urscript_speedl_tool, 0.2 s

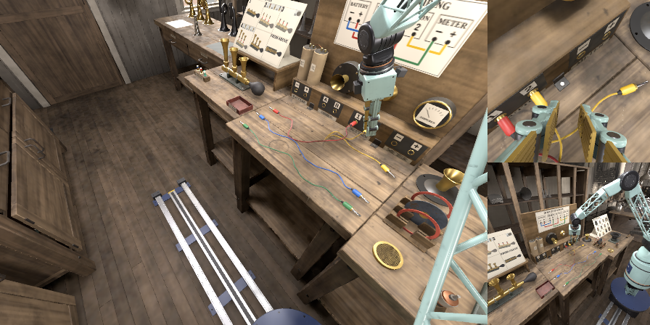R 499 494 622, 35 94 -5, -17 1 -99, 29. Camera 603, 0 75 66, 100 0 0

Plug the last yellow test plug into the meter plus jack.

speedl(in_tool([0.045, 0.064, 0.018, -0.23, 0.01, 0.62]), a=5)
rq_move(212)
